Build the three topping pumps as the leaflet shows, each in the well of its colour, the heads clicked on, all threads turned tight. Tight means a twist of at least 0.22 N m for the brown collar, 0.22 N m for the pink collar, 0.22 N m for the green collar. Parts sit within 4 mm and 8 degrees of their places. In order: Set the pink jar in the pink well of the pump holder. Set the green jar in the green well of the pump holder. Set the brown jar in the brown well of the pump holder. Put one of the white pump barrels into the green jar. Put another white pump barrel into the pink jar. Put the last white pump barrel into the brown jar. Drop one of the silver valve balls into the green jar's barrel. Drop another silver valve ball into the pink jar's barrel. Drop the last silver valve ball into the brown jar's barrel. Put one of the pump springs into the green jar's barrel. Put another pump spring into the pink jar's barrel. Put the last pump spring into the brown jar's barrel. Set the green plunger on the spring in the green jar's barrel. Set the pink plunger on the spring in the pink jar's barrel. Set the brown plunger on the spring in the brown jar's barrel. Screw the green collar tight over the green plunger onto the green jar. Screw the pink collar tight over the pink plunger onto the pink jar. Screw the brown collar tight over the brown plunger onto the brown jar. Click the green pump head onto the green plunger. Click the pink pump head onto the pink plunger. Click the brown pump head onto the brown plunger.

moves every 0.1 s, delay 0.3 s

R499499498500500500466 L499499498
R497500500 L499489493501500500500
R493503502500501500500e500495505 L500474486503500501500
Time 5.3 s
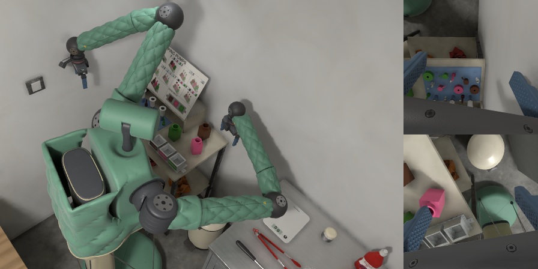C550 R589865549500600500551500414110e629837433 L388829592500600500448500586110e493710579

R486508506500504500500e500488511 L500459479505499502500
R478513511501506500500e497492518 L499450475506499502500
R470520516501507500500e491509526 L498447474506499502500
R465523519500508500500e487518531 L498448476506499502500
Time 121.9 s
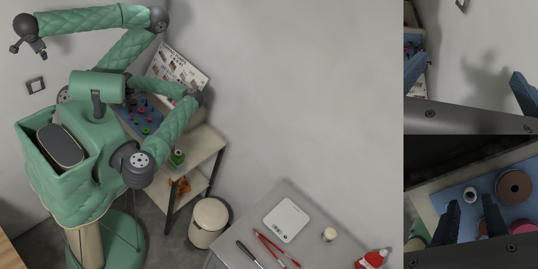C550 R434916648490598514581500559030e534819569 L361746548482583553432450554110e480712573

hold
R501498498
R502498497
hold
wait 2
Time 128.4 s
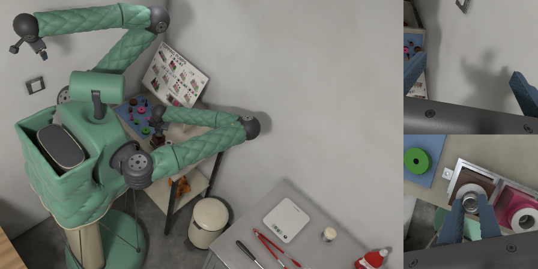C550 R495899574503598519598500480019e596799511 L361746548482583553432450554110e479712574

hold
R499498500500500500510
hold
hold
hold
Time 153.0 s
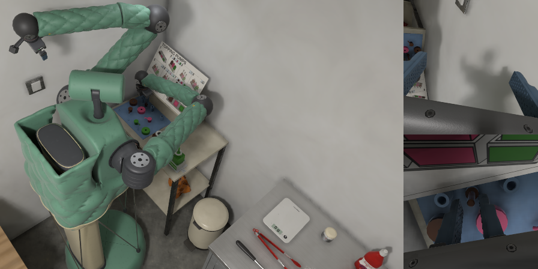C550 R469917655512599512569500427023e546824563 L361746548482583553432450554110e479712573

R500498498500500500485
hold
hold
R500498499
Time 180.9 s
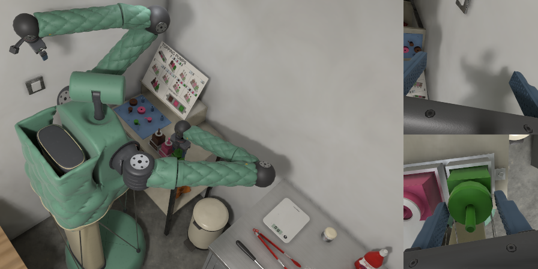C550 R525903543500600500588500452061e612813460 L361746548482583553432450554110e479712574

R499499499500459500500e499488504
R499499500500473500487
hold
R498499500500497499500
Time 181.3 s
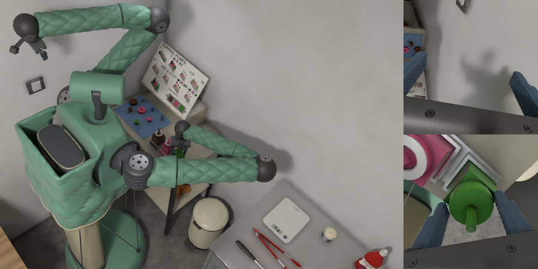C550 R525903543500600500596500527061e611807462 L361746548482583553432450554110e479712574

hold
R499499500500507500500
R499499500500520500493
R498499500500534500504
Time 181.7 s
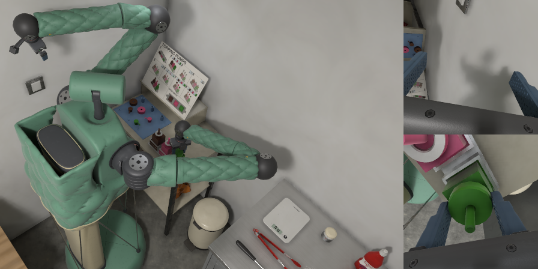C550 R525903543500600500591500542054e611805463 L361746547482583553432450554110e479712574

R498499500500547499500
R499499500500554500500e500514494
R499500500500558500500
R499499500500557500500
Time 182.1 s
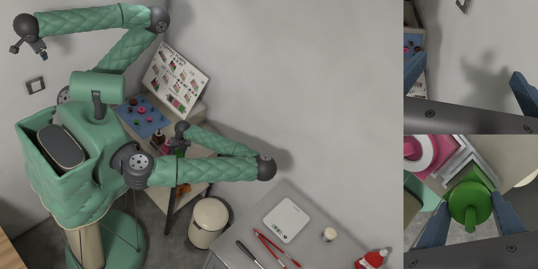C550 R525903543500600500600500509053e612810462 L361746547482583553432450554110e479712574

R498499500500558500500
R499499500500556500500e499516494
R499500500500556500500
R498500500499557500500e499515496
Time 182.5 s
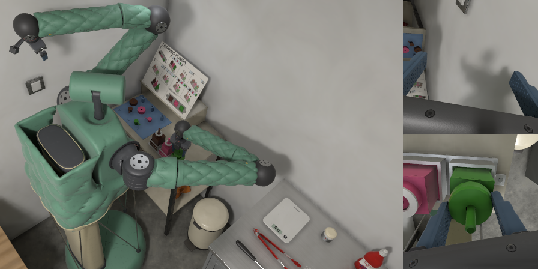C550 R525903543500600500575500434053e612817459 L361746548482583553432450554110e479712574

R498499500499557500500
R498499500500558500500
R498499499500557500500e499515493
R498499499500558500500
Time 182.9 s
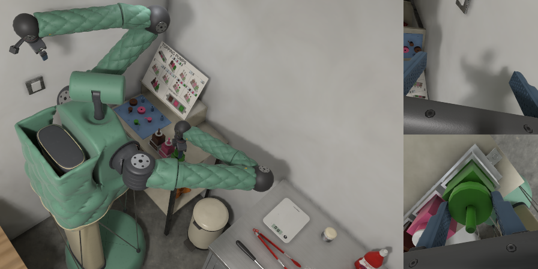C550 R525903543500600500503500400053e611823457 L361745547482583553432450554110e479712574

R498499500499556501500
R498499500500556501500e498515493
R498500500500558500500
R499499500500558500500
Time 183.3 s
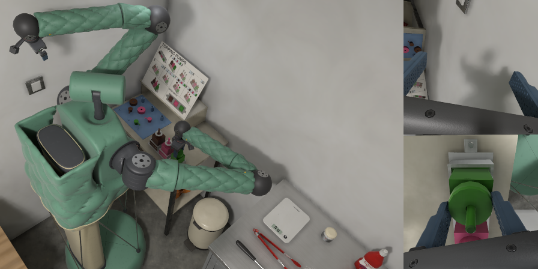C550 R525903543500600500429501429053e611830454 L361746548482583553432450554110e479712574

R499499500500557501500e496518493
R498499499500556501500
R498499500500558500500e496516496
R498500500500552500500
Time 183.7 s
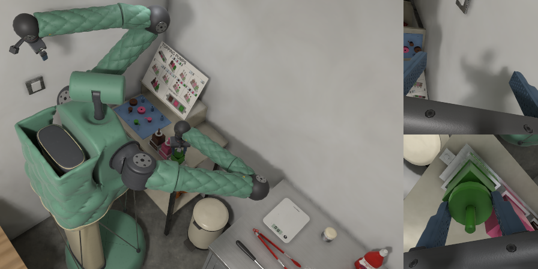C550 R525903543500600500400500503053e610837452 L361746548482583553432450554110e479712574

R498500500500539500500
R498499500500525500500
R498499500500514500500
R499499500500506500500
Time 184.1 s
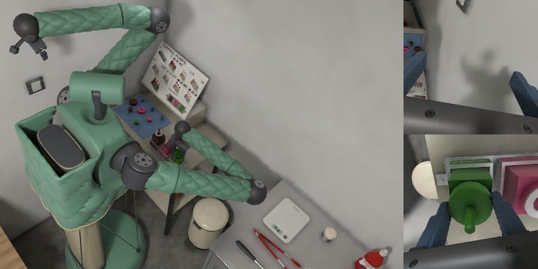C550 R525903543500600500425500566054e609842451 L361745547482583553432450554110e479712574

hold
hold
R499499500500502500510
R499499500500502500509
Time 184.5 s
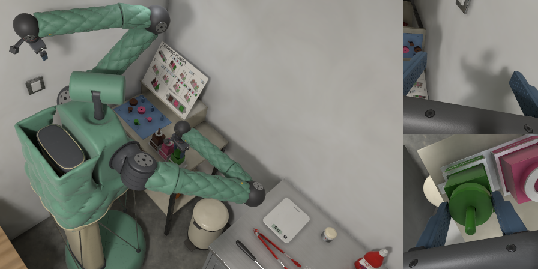C550 R525904543500600500440500580054e608844450 L361746548482583553432450554110e479712574

hold
hold
R498495500
R498489500
R498478501500499500500e503487503
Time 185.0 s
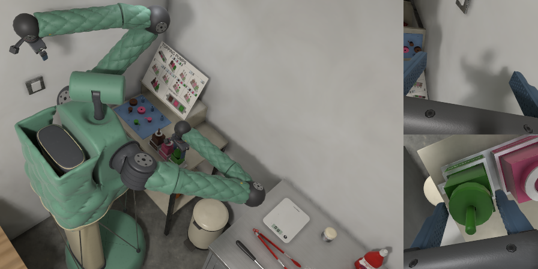C550 R525904543500600500441500581063e608844450 L361746548482583553432450554110e479712574

R497467503500498500500e505480506
R494461509500493500500
R488461517500485500500
R481470528500475500503
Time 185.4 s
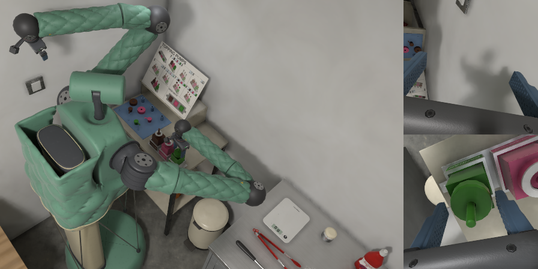C550 R525900543500600500441500581063e609842451 L361746547482583553432450554110e479712574

R475483540500464500500
R471496548500458500500e491495564
R470503548500457500500e488498561
R469505548500456500500e484499561
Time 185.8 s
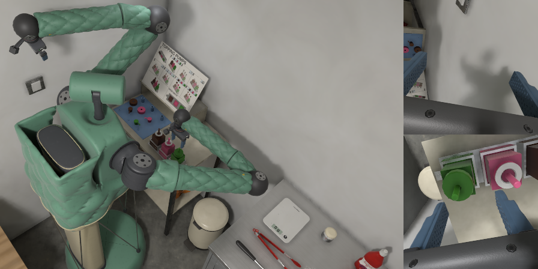C550 R519884552500600500421500562063e608833469 L361745547482583553432450554110e479712574

R469505547501456500500e482499557
R469506548501456500500e480497556
R470506548501456500500
R469505549501455500500
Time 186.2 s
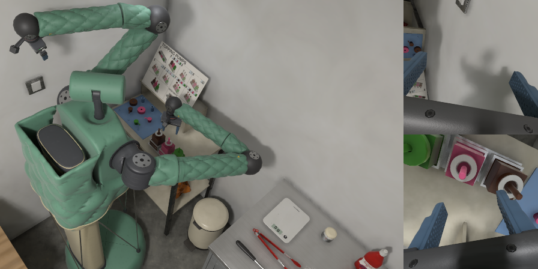C550 R509885569500600499401500512066e604832489 L361746548482583553432450554110e479712574

R469505549501456500500
R470506549500456500500
R470506549500455500500
R470505548501455500500
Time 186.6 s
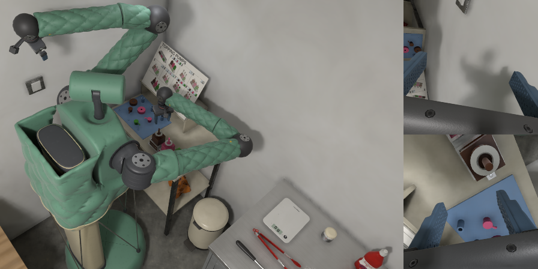C550 R494888591500600500417500444066e591830517 L361746548482583553432450554110e479712574

R471505547501456500500
R471505547501456500500
R471505546501457500500
R472509546501458501500
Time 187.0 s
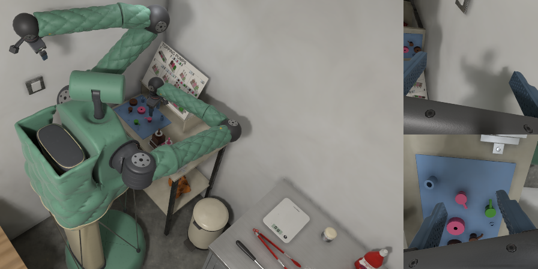C550 R483891609500600499459499409066e581828532 L361746548482583553432450554110e479712574

R473515544501459501500
R478525536501465500500
R483536527501474500500
R491540515501484500500
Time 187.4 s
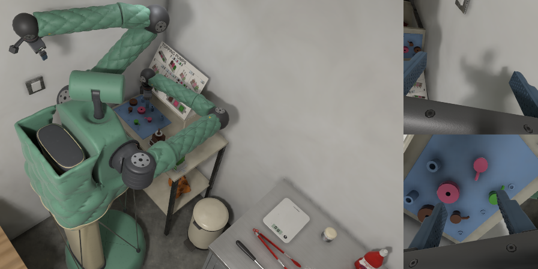C550 R469895632500600499528499404066e561827551 L360746548482583553432450554110e479712574

R496538506
R500529500501498500500
R501518498
R500509498
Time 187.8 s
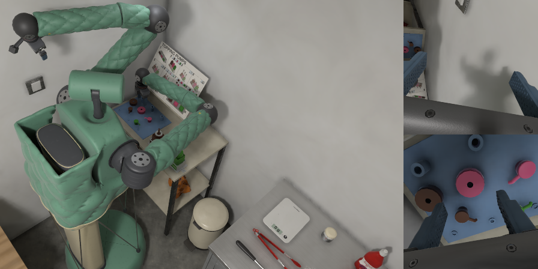C550 R462910642500600499558499419066e552835557 L360746548482583553432450554110e479712573

hold
R500500499
hold
hold
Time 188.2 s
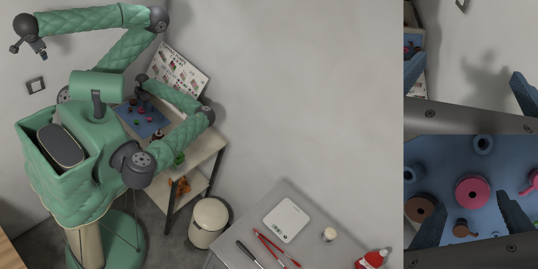C550 R462918642500600500559500419066e551838557 L361746548482583553432450554110e479712573

hold
hold
R501497498
R502497497
hold
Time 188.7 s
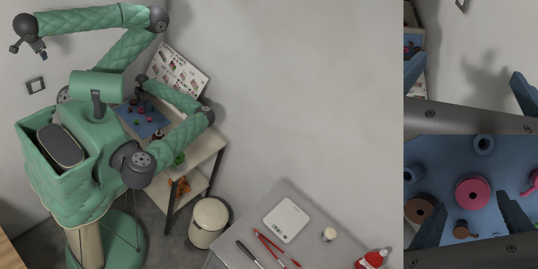C550 R462918642500600500559500419066e552838557 L361746548482583553432450554110e479712573

hold
hold
R499504498500496500500
R498510498500492500500
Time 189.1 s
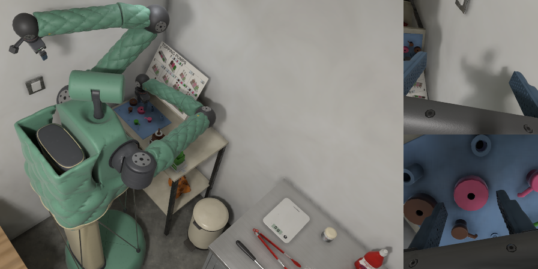C550 R463918642500600500558500419066e552837556 L361746548482583553432450554110e479712573

R498517498500491500500
R499520498500492500500
R500518498500495500500
R499512498500498500480
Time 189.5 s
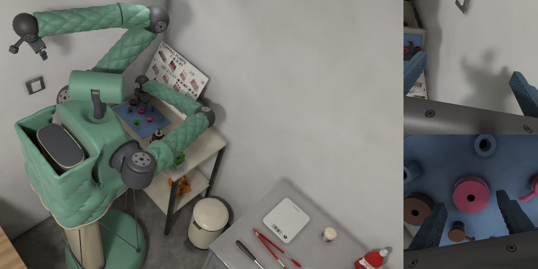C550 R462922641500600500565500424066e551839556 L361746548482583553432450554110e479712573

R499505498
hold
hold
hold
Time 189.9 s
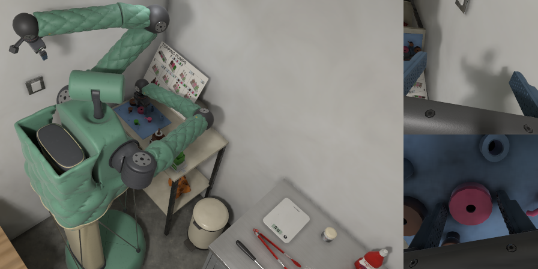C550 R462928641500600500569500427066e550842556 L361746548482583553432450554110e479712573

hold
R500497499
R500492499
R500484499
R500471499
R500460498
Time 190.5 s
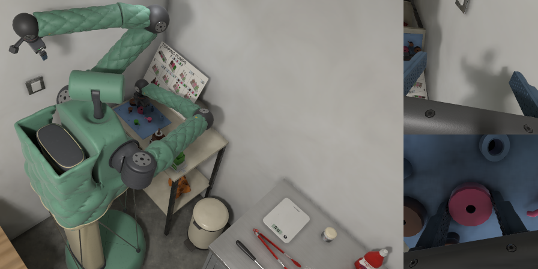C550 R462928641500600500568500427054e550842556 L361746548482583553432450554110e479712573

R500453498
R501451498500499500500
R503453493500497500500
R506455487500494500500
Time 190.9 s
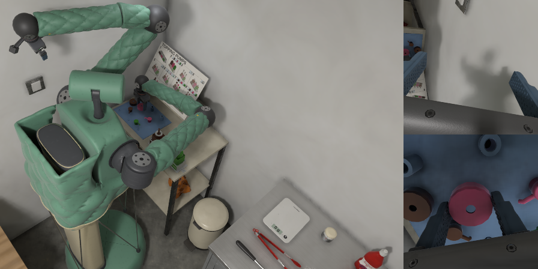C550 R463915641500600500568500427054e553834557 L361746548482583553432450554110e479712573

R512461475500489500500
R519468464500484500500
R525479454500479500500
R527488450499476500500e537497465
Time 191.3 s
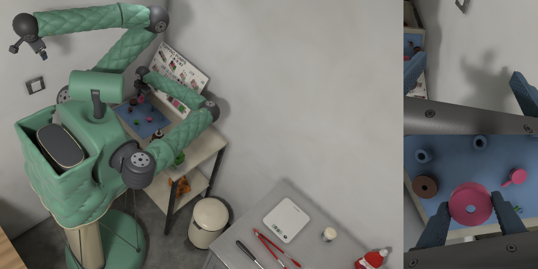C550 R464898639500600500572500430054e557825555 L360746548482583553432450554110e479712573

R528494447499475500500e537499462
R527496448499476500500
R528496447499475500500
R527496448499475500500
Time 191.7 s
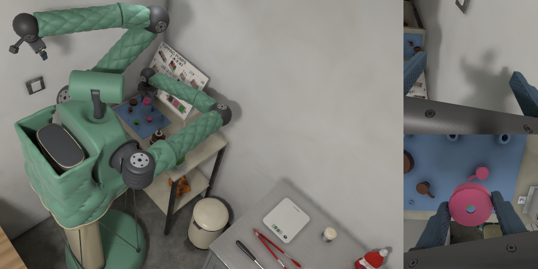C550 R474889622500600501588500453054e571819544 L361746548482583553432450554110e479712573

R528496448500475500500
R528496447500475500500
R529495446499475500500
R527496448499476500500
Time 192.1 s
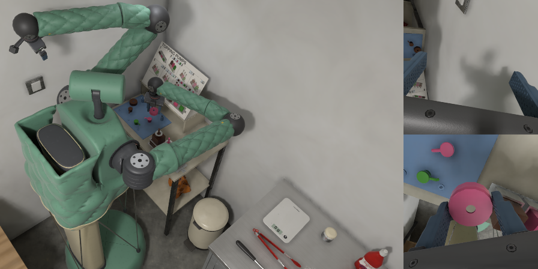C550 R487887599500600500600500490054e589816523 L361746548482583553432450554110e479712574

R525496452499477500500
R522496457499479499500
R518497465499483499500e515491462
R514498473500487500500
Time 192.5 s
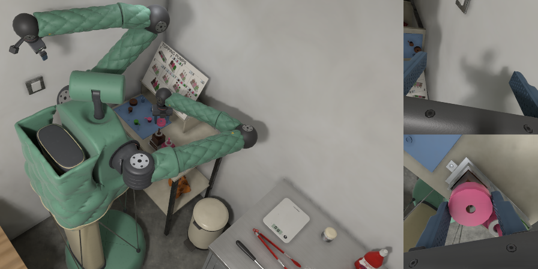C550 R498886580500600500598500522054e598813507 L361746548482583553432450554110e479712574

R508499484500492500500
R503501492
R500501497
hold
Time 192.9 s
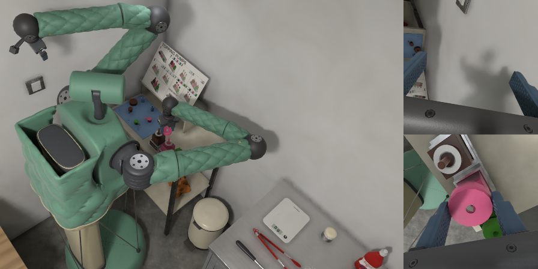C550 R506885565500600500589500546054e605810491 L361745547482583553432450554110e479712574

R498499500500499500500
hold
R498498500500500500500
R499499499
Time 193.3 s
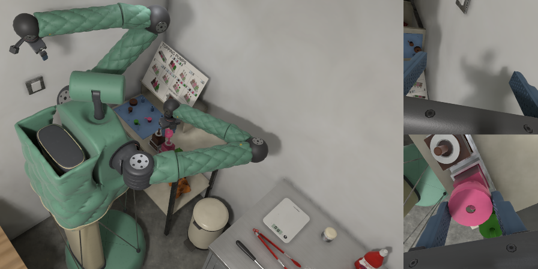C550 R508886563500600500588500548054e606810489 L361746548482583553432450554110e479712574

R501501496
R503504492
R504507490
R504511489
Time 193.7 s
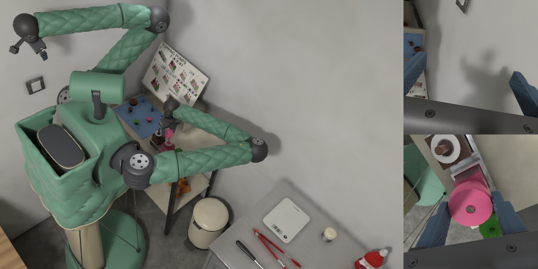C550 R508886562500600500587500549054e606810488 L361746548482583553432450554110e479712574

R502514493
R500514498
R499514500
R498513501
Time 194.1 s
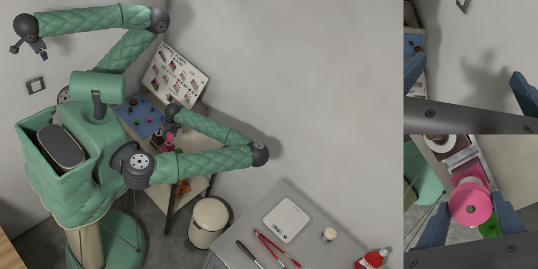C550 R510891559500600500587500549054e607813483 L361745547482583553432450554110e479712574

R498512501
R498509501500502500500
R499506500500512500500
R499505500500524500500
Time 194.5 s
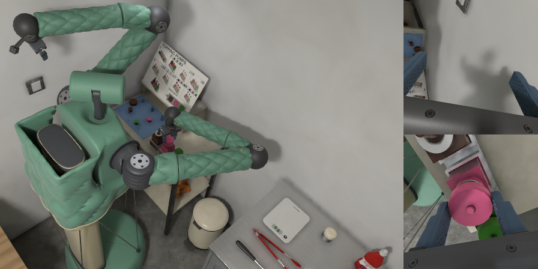C550 R510897559500600500587500549054e607817484 L361746548482583553432450554110e479712574

R498504499500539500500
R498503500500551499500e500517496
R498501500500557499500
R499500500500557500500
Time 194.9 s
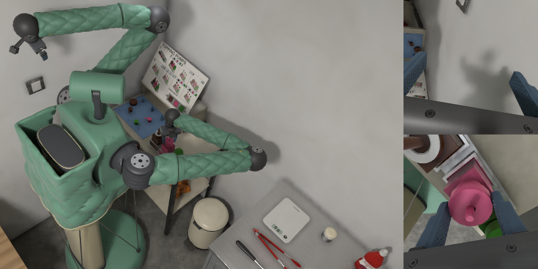C550 R510899559499600500598501519054e607822483 L361746547482583553432450554110e479712574

R499500500500558500500e499519493
R498501500500559500500
R498501500500557500500
R498501500500558500500e498519494
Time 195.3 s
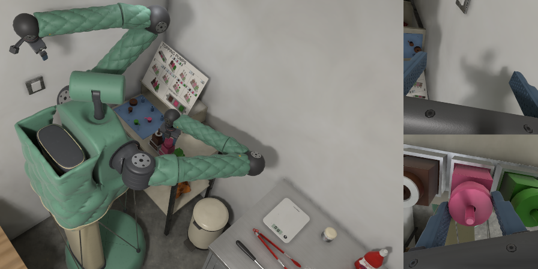C550 R510900559500600500580500440054e607830481 L361746548482583553432450554110e479712574

R499500500500558500500
R498501500500559500500
R499502500500557499500
R499504500500559499500
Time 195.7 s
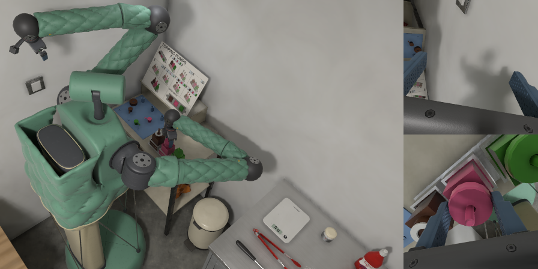C550 R510901559500600500521500402054e606836479 L361746547482583553432450554110e479712574

R499503500500557500500e495521494
R498501500500558500500
R498500500500558500500
R498500500500557500500
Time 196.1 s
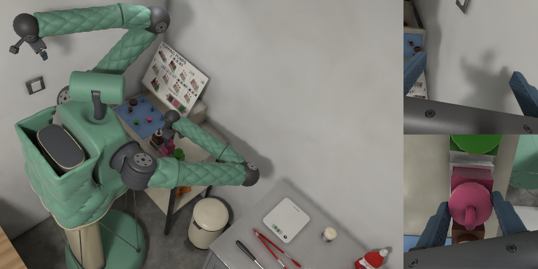C550 R510902559500600500434500425054e604847477 L361746548482583553432450554110e479712574

R499500500500557500490
R499500500500558500500e493521494
R499500500500556499500
R499500500500557499500
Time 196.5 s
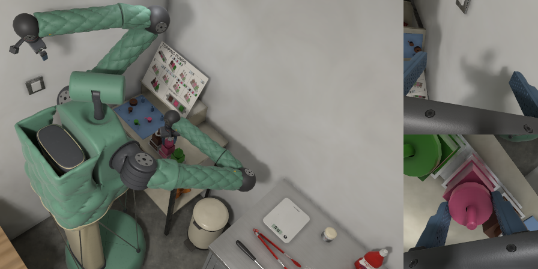C550 R510902559500600500401499487054e602854475 L361746548482583553432450554110e479712574

R499500500500558499500
R499500500500558499500
R499500500500557499500e489523495
R499500500500557500500
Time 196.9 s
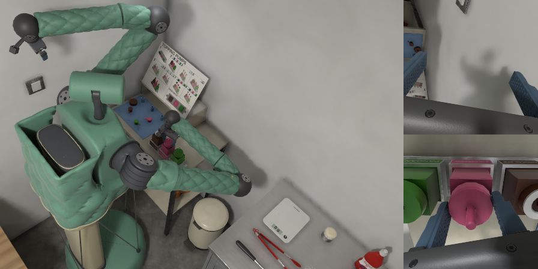C550 R510902559499600500429499571054e598866472 L361746548482583553432450554110e479713574

R499500500500553500500e492515497
R498500499499542500500e500499502
R498500499499528500500
R499500500499513500500e502496500
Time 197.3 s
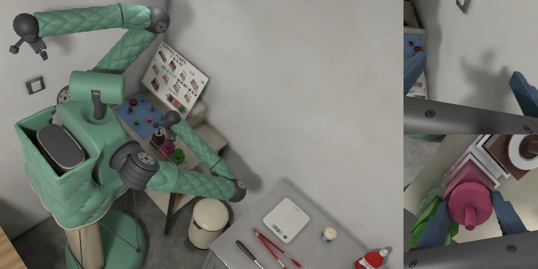C550 R510902559499600501492499600054e594873470 L361745548482583553432450554110e479712574

hold
hold
R498499499500500499500
hold
